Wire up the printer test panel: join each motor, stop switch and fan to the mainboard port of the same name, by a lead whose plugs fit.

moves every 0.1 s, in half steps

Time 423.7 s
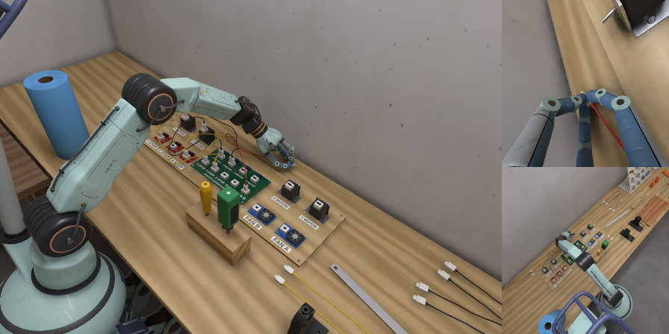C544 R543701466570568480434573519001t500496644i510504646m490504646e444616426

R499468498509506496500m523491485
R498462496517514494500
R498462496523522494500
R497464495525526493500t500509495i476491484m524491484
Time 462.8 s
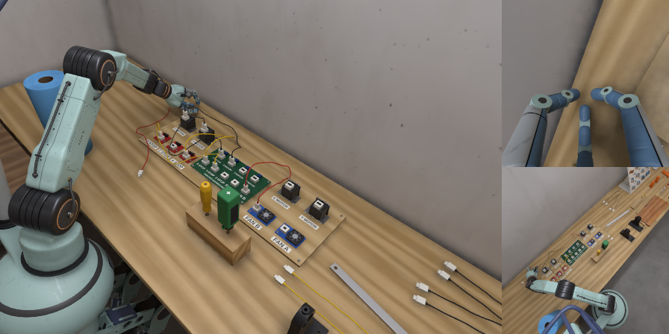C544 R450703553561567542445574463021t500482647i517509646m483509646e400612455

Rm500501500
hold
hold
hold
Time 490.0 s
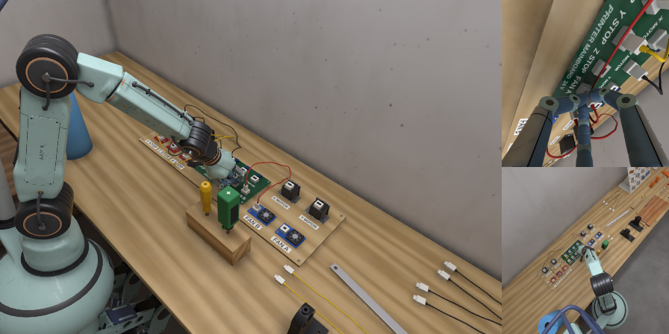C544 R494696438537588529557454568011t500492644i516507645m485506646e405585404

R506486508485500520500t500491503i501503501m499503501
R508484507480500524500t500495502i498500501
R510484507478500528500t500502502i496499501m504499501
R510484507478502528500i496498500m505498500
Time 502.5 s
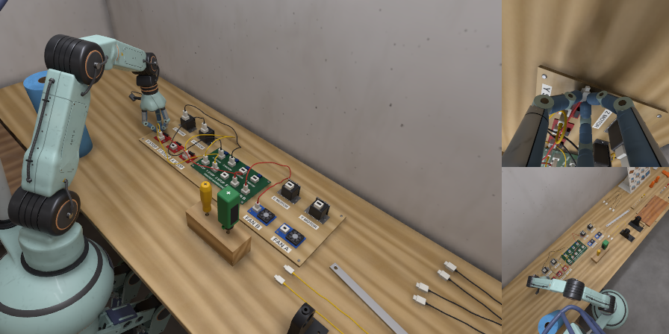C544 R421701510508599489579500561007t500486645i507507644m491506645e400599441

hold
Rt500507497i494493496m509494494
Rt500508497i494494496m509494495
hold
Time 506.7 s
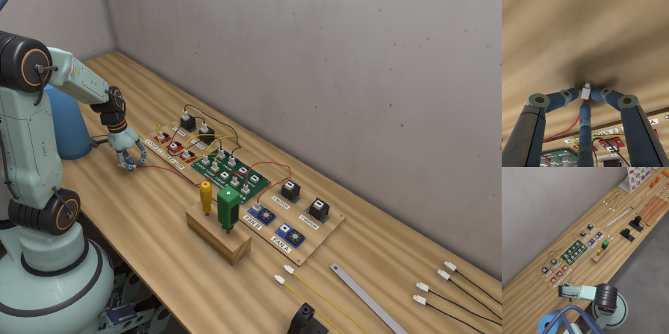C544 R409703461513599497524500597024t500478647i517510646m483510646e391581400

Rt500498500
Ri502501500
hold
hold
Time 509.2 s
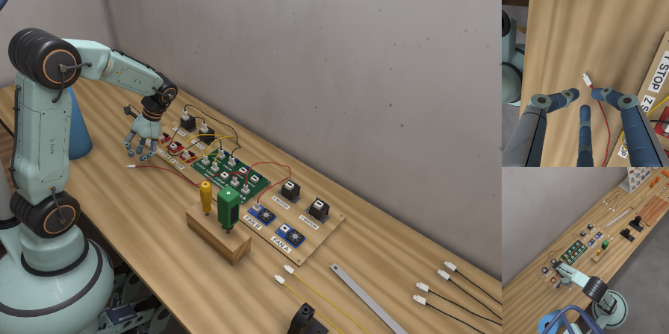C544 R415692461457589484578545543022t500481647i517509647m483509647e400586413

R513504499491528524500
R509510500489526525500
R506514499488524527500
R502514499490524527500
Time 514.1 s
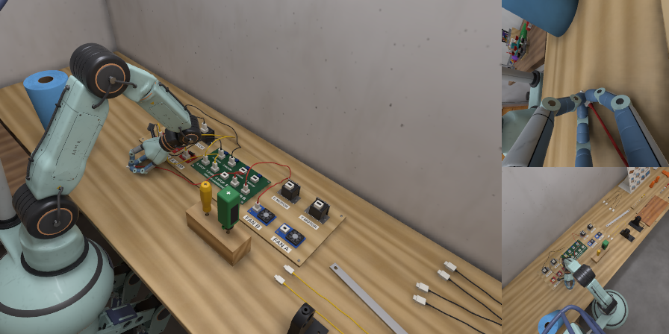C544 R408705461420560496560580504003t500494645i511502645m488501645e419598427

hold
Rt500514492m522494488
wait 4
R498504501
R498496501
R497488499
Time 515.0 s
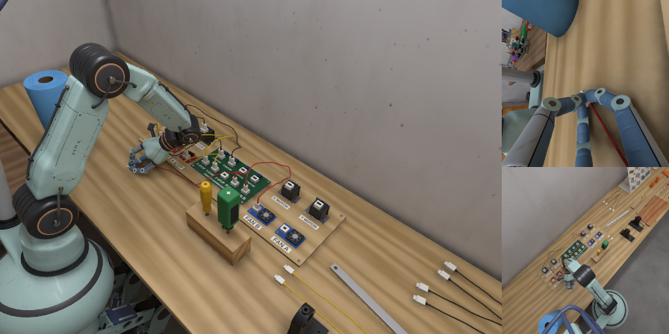C544 R408704461420560496560580504002t500495645i510503646m488502646e418598427

R499482498m523493486
R500486500t500511493i478492486
hold
hold
hold
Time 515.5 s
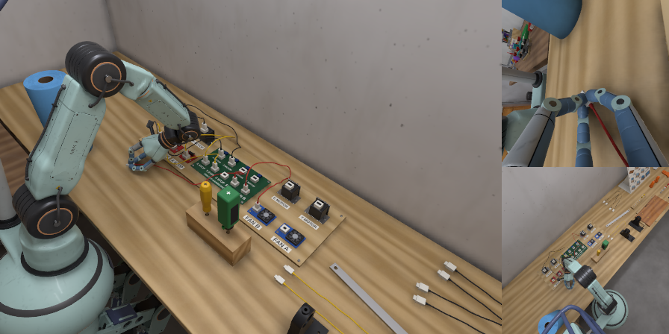C544 R408702461420560496560580504002t500496645i510503646m488502646e417597426

R502482499
R506460499
R519440502
R531432505
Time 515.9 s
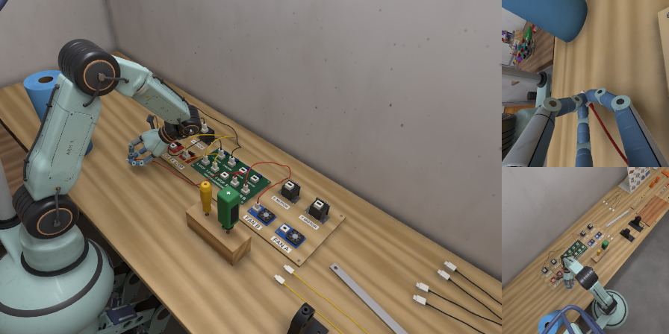C544 R410694461421561496560580504002t500496645i510503646m488502646e415594422

R543430507t500510494i477492486m524493485
R550432508
R553432509
R550436508
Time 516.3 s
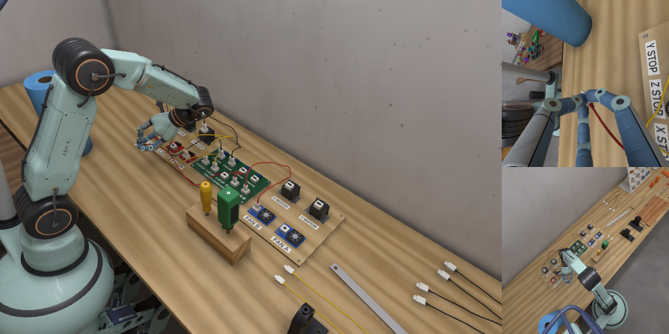C544 R420679463421561496561579504002t500496644i511503646m488503646e414593420

R540450506t500509495i476492485
R529468504
R514484502
hold
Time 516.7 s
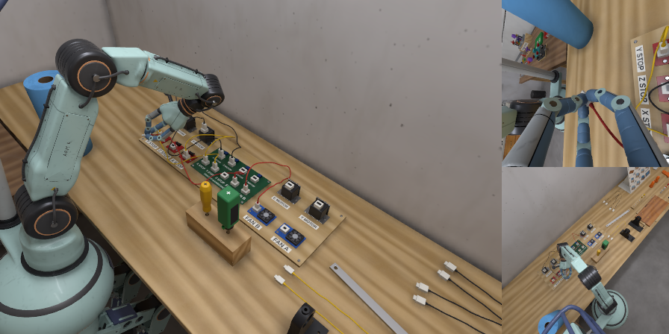C544 R427671464421561496560580504002t500496644i511503646m488503646e415593419

R500500500
hold
hold
B500497500
Rt500508495i475492483m525493484 B500491500
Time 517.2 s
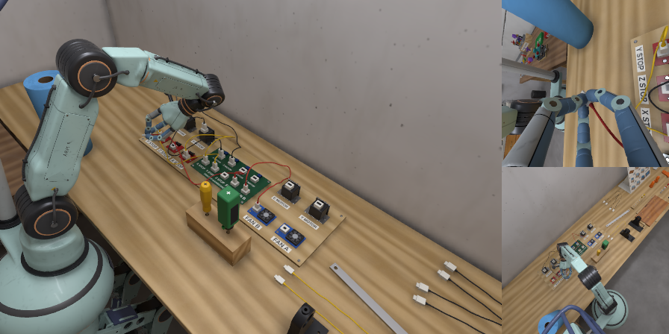C544 R427671464420560496560580503002t500496644i511503646m488503646e415593419

B500484500
B500478500
B500473499
B500469499
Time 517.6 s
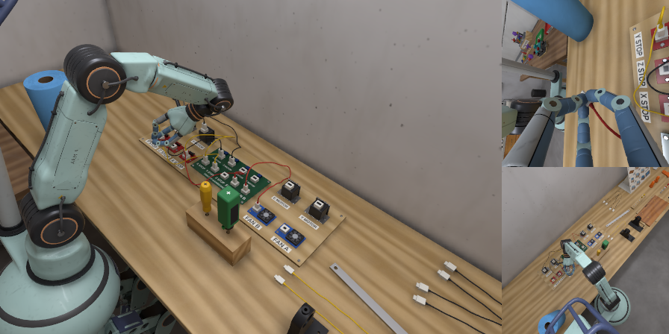C544 R434671456420560496560580503002t500496644i511503646m488503646e422593413

Rt500507496i475493484 B500467500
B501465500
B501466499
B500467499
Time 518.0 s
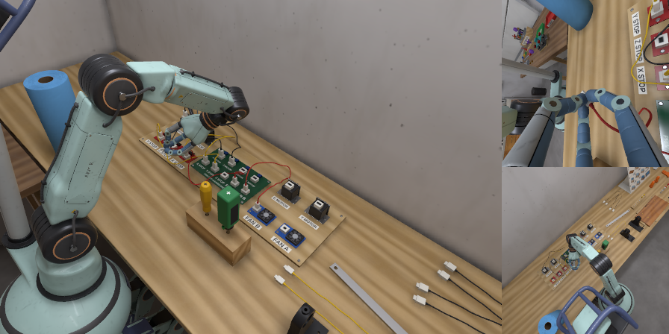C544 R446671446420560496560580503002t500496644i511503646m488503646e433593403

B500470500
Rt501506497 B500474500
Rm526493483 B500479500
B500485500
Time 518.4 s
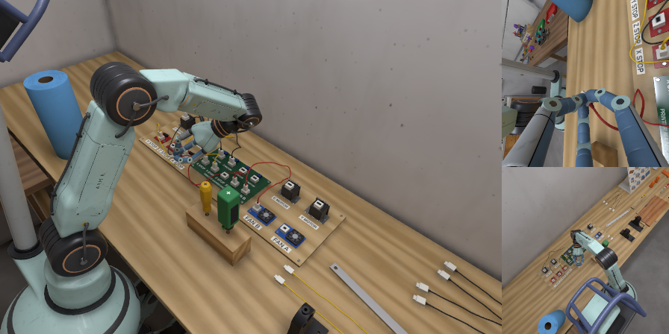C544 R453671439420560496560580503002t500496645i511503646m488503646e441593395

B500492500
hold
Ri474493483
hold
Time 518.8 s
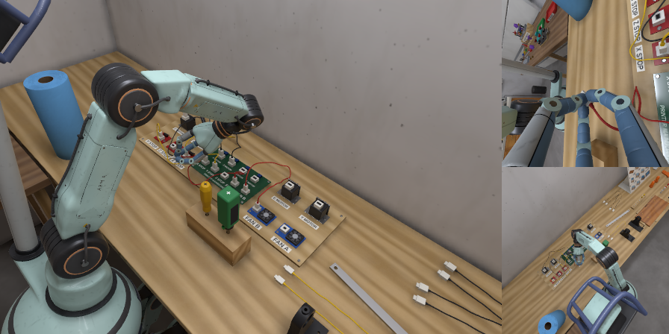C544 R454671438420560496560580503002t500496645i510503646m488503646e443593393

hold
hold
hold
R516500492497504497500
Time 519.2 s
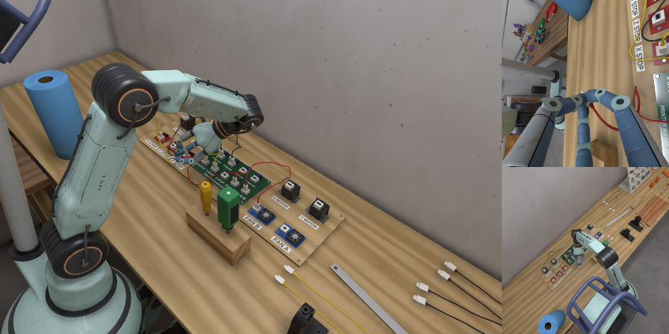C544 R454671438420561496560580503002t500496645i510503646m488503646e443593393

R532498483491508495500
R539498480483514492500m526493482
R539498480475518489500
R539498480473522488500
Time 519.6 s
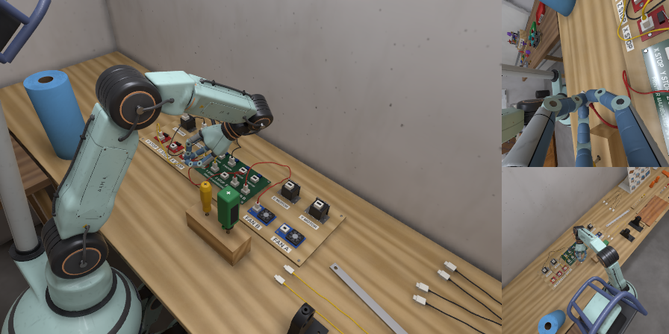C544 R463671434424565496565575485002t500496645i511503646m488503645e444594392

R540498481473524488500
R539500480474522486500
R539498480474522486500
R539498480474524488500
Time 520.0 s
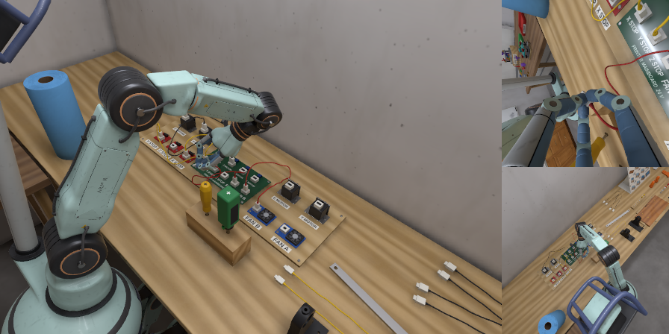C544 R472671429430571496566563459002t500496645i511503646m488503645e446594391

R539498480473524488500
R539498480474524488500
R539498480474524486500
R537498481474524488500
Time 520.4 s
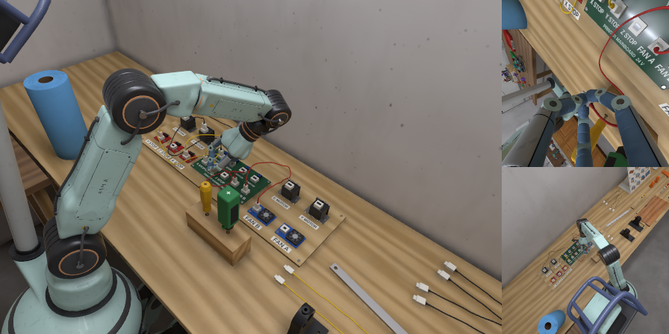C544 R481671425436577493562546436002t500496645i511503646m488503645e447594390

R538498482474526488500t501506497i473493482
R540498481476526487500
R539498480476524487500
R539500480476526487500
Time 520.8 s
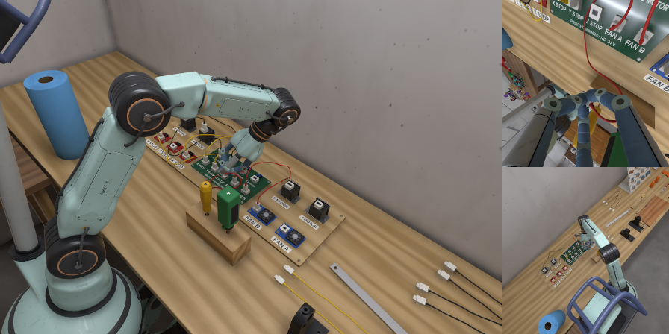C544 R489670421442581491551527419002t500496645i511503646m488503645e450596390

R539502480476526487500
R539502480476526487500
R539502480476526487500
R539504480476526487500
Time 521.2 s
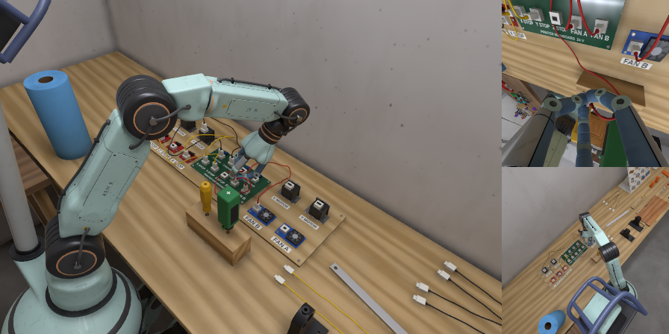C544 R498671416448584487535508407002t500496645i511503646m488503645e453597390

R537506481476528487500
R537506481477528489500
R538508478477528489500
R539510480478526486500
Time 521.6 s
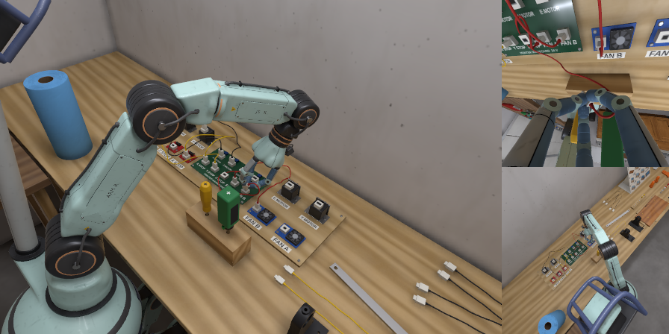C544 R507673411453586483515489402002t500496645i511503646m488503645e457600390

R539510480478526486500
R537510481479528488500
R538512478479528488500
R536512479478528486500
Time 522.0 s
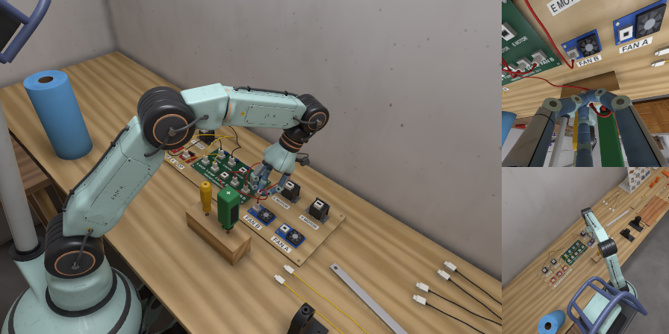C544 R515675407457588478493473404002t500496645i511503646m488503645e461604390

R538512478477528484500
R539510480478528486500
R539512480480528485500
R537514481480526485500
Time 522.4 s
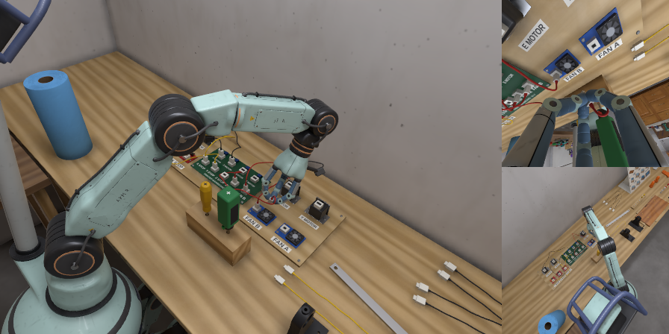C544 R524678402462588473469460414002t500496645i511503646m488503645e466608390

R535514480480526485500t501505497i472493481m527493482
R536518479480528485500
R535526481480528485500
R532536483479526488500
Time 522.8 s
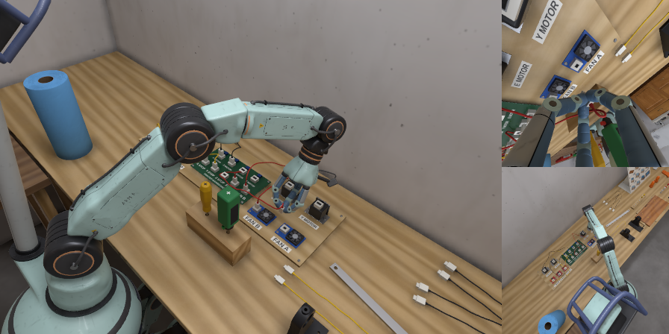C544 R531682398465588467448453429002t500496645i510503646m488503645e471613390

R525546488480522490500
R516552492487514495500
R505548497495504498500
R501530497
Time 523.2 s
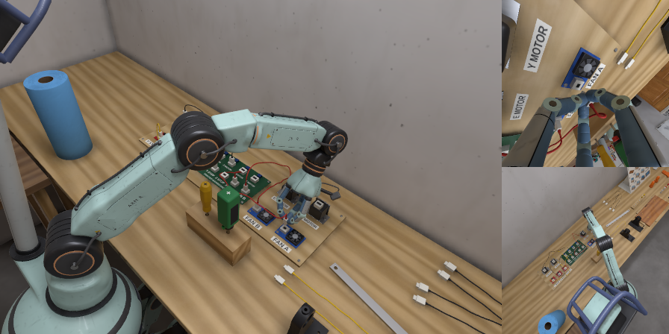C544 R534692396465586463441449438002t500496645i510503646m488503645e476619392

R500512500
hold
hold
hold
R500504500
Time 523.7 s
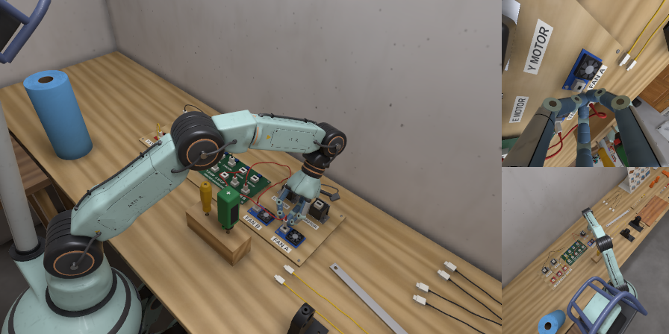C544 R534693396465586463441449438002t500496645i510503646m488503645e476620392

R501510502
R501512502498500501500
R501512502
R501510502
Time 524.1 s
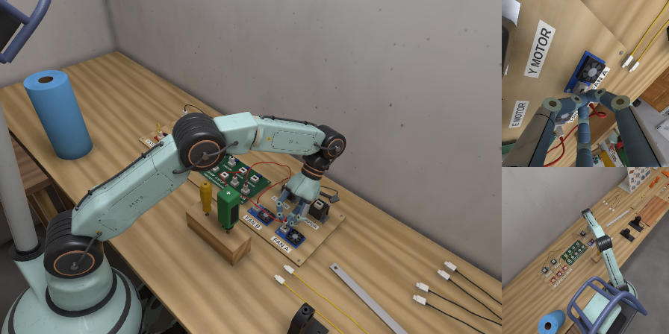C544 R534696397465586462441448438002t500496645i510503646m488503645e477621393

R500506500
R500504500501500502500
R500506500
R502506499
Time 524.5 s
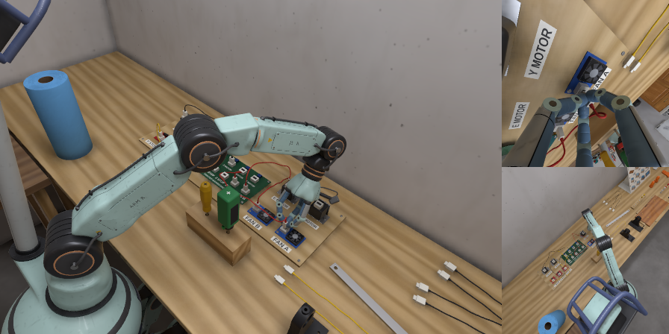C544 R534696397464585462441448438002t500496644i510503646m488503645e477622393

R500506500
hold
R499506498
hold
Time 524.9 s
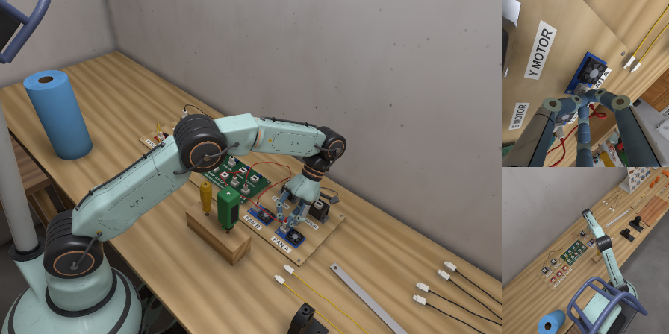C544 R534696397464585462441448438002t500496644i510503646m488503645e477622393

hold
R500506500498500501500
R503510501494500505500i472493481m528492481
R503510503491500509500
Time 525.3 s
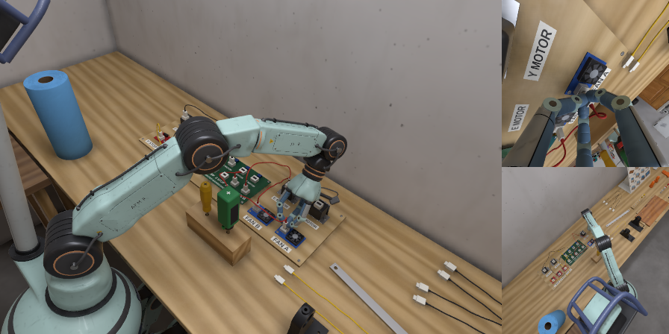C544 R535697397462583460443445440001t500496644i510503645m488503645e478624393

R500508500502500499500
R496506495512500488500
R496506495503500497500
R501510502491500509500
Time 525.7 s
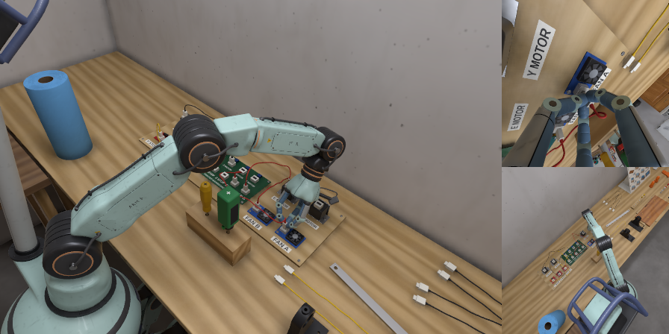C544 R534697397463585461442447439001t500496644i510503645m488503645e477622393

R503510501499500503500
R496508495511500490500
R493506494507500492500
R500508500497500503500
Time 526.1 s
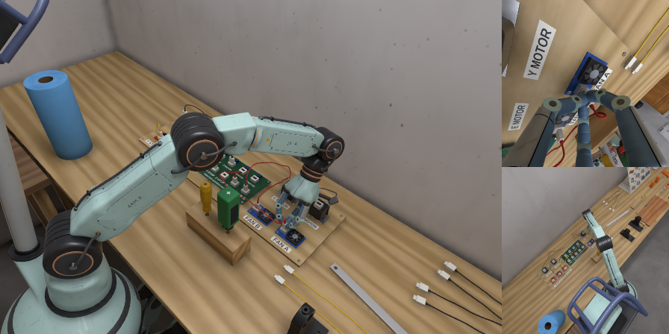C544 R534697397465586463441449437001t500496644i510503645m488503645e476620392

R503510503494500507500i472492481
hold
hold
Rm528493481
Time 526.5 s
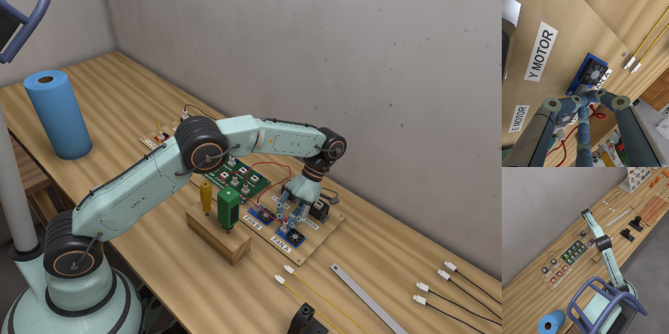C544 R535697397464585461442447439001t500496644i510504645m488503645e478623393

R498508496505500496500
R497508497507500492500
R500510500497500503500
R503512503487500515500
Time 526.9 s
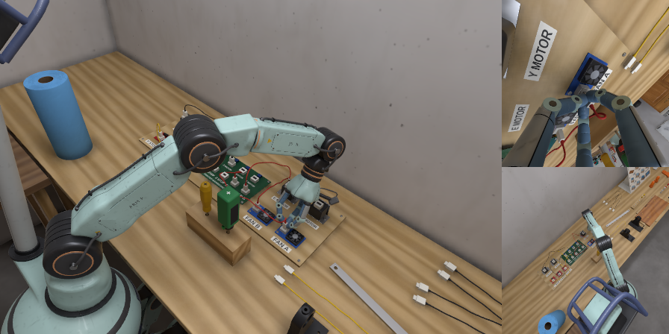C544 R535697397463584461442446439001t500497644i510504645m488503645e477622393

R501510502497500503500
R496506495510500489500
R496506495503500497500
R501510502488500512500
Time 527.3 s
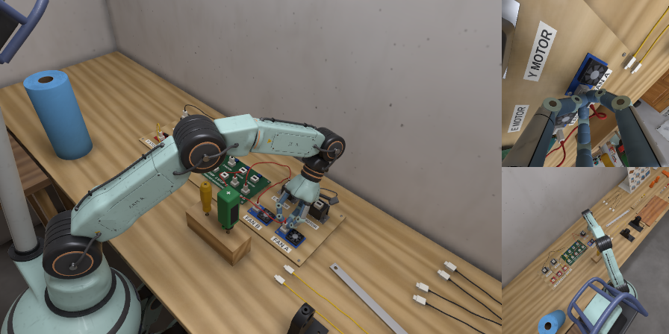C544 R535697397463584461442446439001t500497644i510504645m488503645e477622393

R503512503492500510500
R497508499504500498500
hold
hold
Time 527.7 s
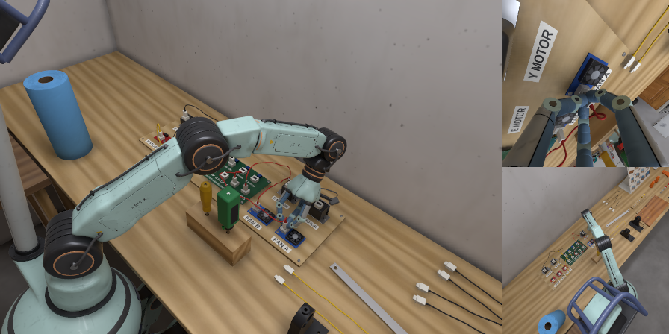C544 R535697397463584460442446439001t500497644i510504645m488503645e478624393

hold
R499508498
hold
hold
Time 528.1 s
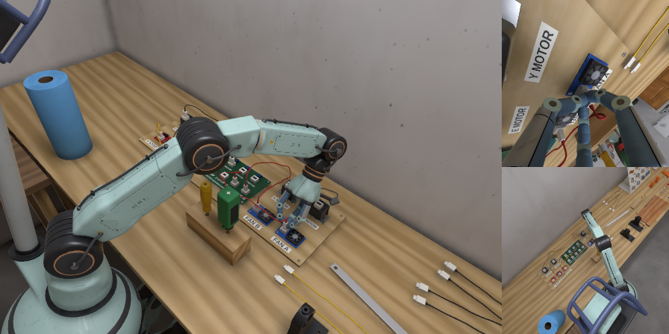C544 R535697397463584460442446439001t500497644i510504645m488503645e478624393

R500510500494500505500
R501512502489500510500
R500510500502500499500
R496506495515500489500
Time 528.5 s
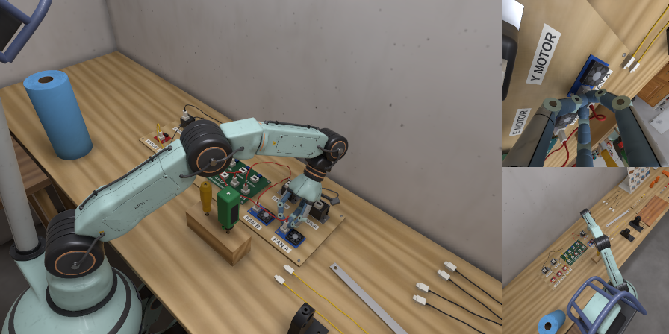C544 R535698397462583460443445439001t500497644i510503645m488503645e480627394

R496508495504500498500
R501512502488500512500
R501512502497500503500i473491481
R496508495512500488500
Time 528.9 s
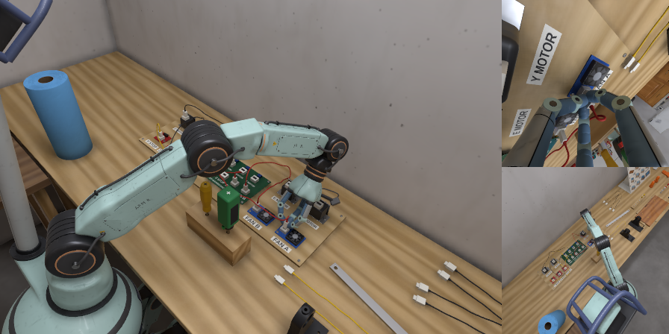C544 R535698397462583460443445439001t500497644i510503645m488504645e480627394

R492506493509500491500m528492482
R497510499495500504500
hold
R500510500497500503500
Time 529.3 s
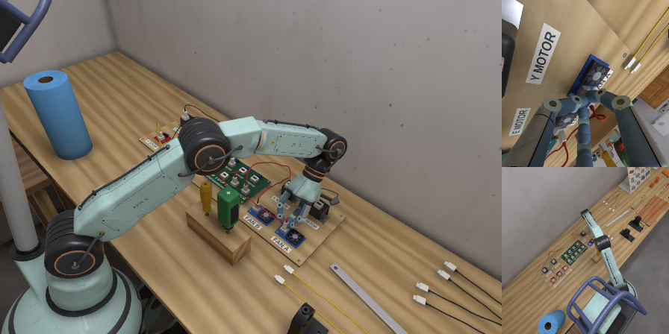C544 R535698397462583459443444440001t500497644i510503645m488504645e479625394

hold
hold
hold
hold
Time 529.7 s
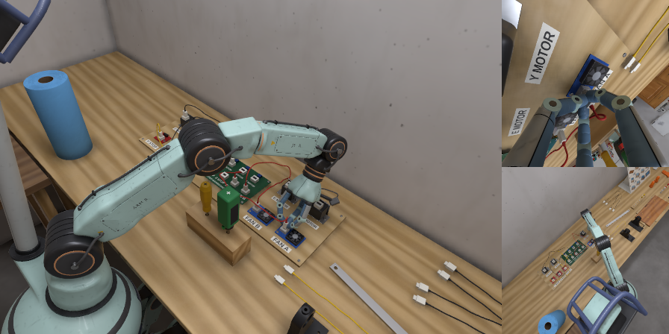C544 R535698397462583459443444440001t500497644i510503645m488504645e479626394

R497508497505500496500
R496506495511500490500
R497508497505500496500
R501512502490502511500
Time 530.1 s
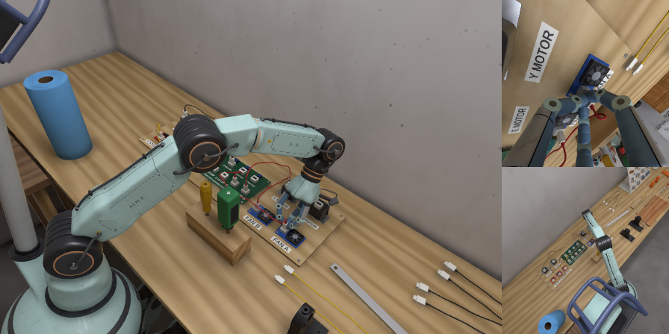C544 R535698397464585461442447438001t500497644i510503645m488503645e477622393

R503512501492502510500
R498508496507500492500
R494506496507500492500t500503499i472492481
R500510500493500508500
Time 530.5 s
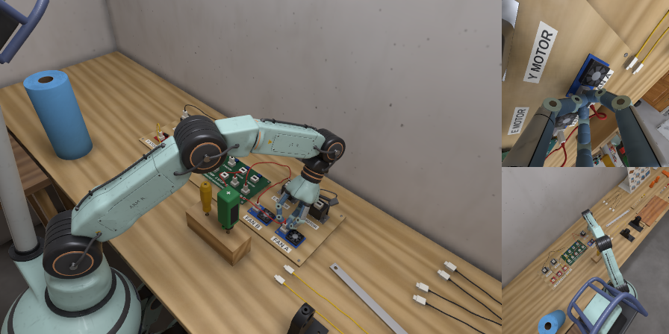C544 R534698397463585461441447439001t500497644i510503645m488503645e478623393

R503512503488500512500
R500508500498500501500t500504498
R497506497506500495500
hold
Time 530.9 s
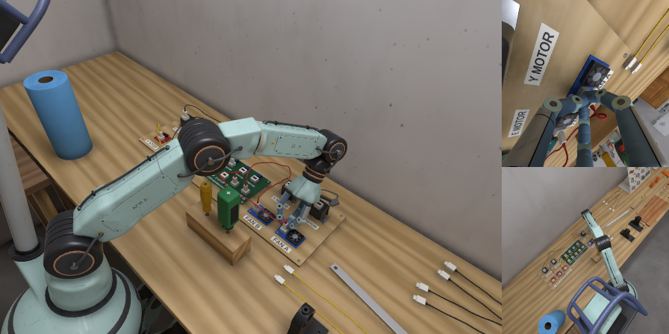C544 R535699397462584460442445439001t500497644i510504645m488504645e479625394

hold
hold
R497508497505500496500
R495508498506500493500
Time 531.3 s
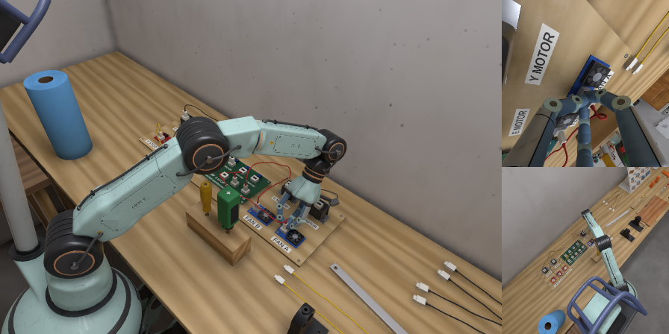C544 R535699397464585462441447438001t500497644i510504645m488504645e478624393

R497508499502500499500
R500508500495500504500
R500504500495500504500
R498500501
